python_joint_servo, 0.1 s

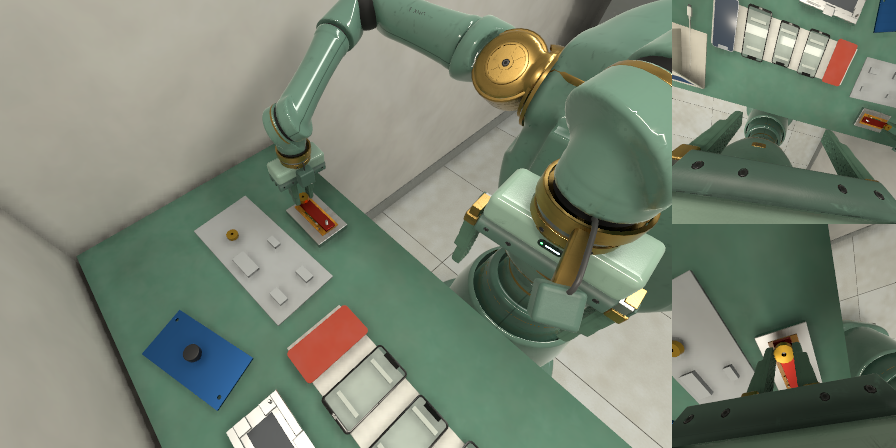R joints 51 97 -58 114 112 -85 143, 359 -493 55, 0 0 -100, -99 16 0, 24. L joints 136 3 -94 87 161 -110 118, 409 -51 326, 0 0 -100, 0 -100 0, 110. Torso joints 260. Base. Camera 629 -62 657, -37 -44 -82, -72 69 -5
right.servo_j([0.886, 1.689, -1.014, 1.987, 1.952, -1.480, 2.494])
right.gripper.move(0.024)
left.servo_j([2.372, 0.058, -1.642, 1.514, 2.801, -1.922, 2.059])
left.gripper.move(0.110)
torso.move(0.260)
base.move(0.000, 0.000, 0.000)

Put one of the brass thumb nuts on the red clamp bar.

right.servo_j([0.869, 1.690, -1.004, 1.988, 1.950, -1.472, 2.694])
right.gripper.move(0.015)
